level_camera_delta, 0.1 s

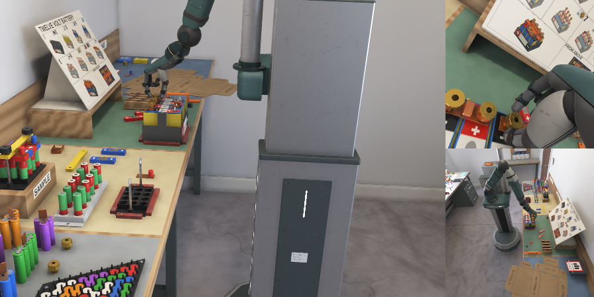R -206 478 1649, 0 100 0, -92 0 39, 13, tips 12 29 124, 19 68 125, 7 45 70. Base. Camera 1431, 1 37 93, 100 -4 0

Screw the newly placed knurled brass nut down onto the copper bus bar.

R500500500500500500491t488507500i511494500m500500499 B500500500
